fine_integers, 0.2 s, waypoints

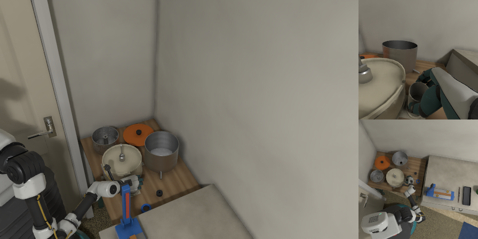R 422 -331 85, 47 28 -84, 72 -67 18, 50, tips 15 13 124, 21 77 125, 4 78 125, -13 73 121, -28 73 109. Base. Camera -327 -922 1390, 67 32 -67, 49 -87 8
42165,-33139,8535,-26816,-12552,-8733,4970,1540,1260,12411,2126,7662,12503,361,7797,12517,-1257,7290,12125,-2791,7265,10918,0,0,0

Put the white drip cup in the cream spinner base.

42172,-33129,8201,-26802,-12547,-8742,3584,1518,2739,12223,2106,6961,12407,392,7186,12406,-1239,7119,12180,-2786,7250,10918,-19,19,0
